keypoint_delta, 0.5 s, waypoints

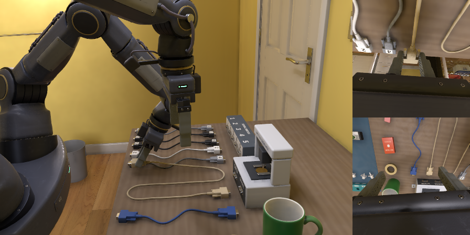R -6 258 610, 0 100 0, -17 0 98, 110. L -135 456 848, -50 86 -1, 2 0 -100, 31. Camera 1304, -2 36 93, 100 5 0

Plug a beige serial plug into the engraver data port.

R499500500501499500501500500 L498387479567528558586527493
